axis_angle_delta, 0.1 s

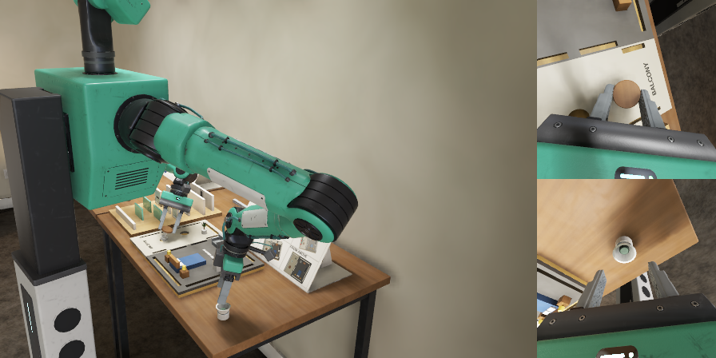R 209 -283 82, -20 16 -97, -60 -80 0, 64. L 316 169 65, -51 -20 -84, -75 57 33, 38. Base. Camera -410 -1091 757, 65 68 -33, 73 -68 3

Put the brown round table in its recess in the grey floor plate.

right rotation: 1.00 -0.04 0.01 0.1
left position: -0.1 0.1 -0.1; rotation: -0.58 -0.81 0.00 2.1; gripper: 2.8
base: 0.0 0.0 0.0
